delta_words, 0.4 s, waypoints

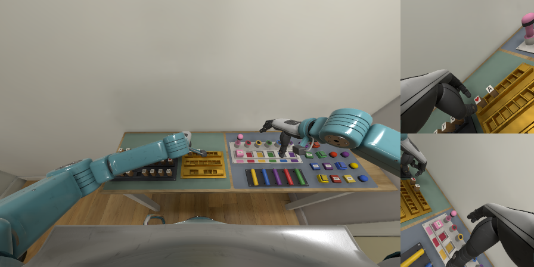R 272 423 283, 0 100 0, -29 0 96, 96, tips 15 -12 123, 21 106 124, 4 106 125. L -59 542 324, 0 100 0, 1 0 -100, 10, tips 15 -30 124, 16 -65 125, 7 -45 63. Base. Head 0 53. Camera 624, 0 80 61, 100 0 0

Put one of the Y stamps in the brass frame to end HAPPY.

R right 0 L left 124 up 13 near 80 open 1t500501500i499500500m499501511
